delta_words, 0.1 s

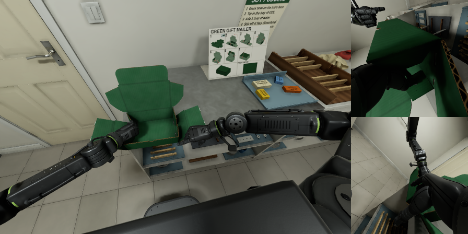R 58 483 234, -32 94 6, -94 -31 -14, 60, tips 13 -11 103, 13 88 104, 5 36 62, -8 34 56, -18 33 50. L -201 484 334, -20 39 90, -98 -1 -21, 0, tips 18 -33 104, 14 -42 104, 5 -38 53, -9 -36 47, -19 -35 43. Base. Head -12 52. Camera 534, 0 79 62, 100 0 0

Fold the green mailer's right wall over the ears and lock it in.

R left 62 up 2 near 12 tipaway 5 cw 1 tipright 1 open 1t500501500i500501500m500500500r500500500l501500500 L left 1 down 3 away 1 tipaway 0t506463476i509533474m500500500r500500500l501501501 B500500500
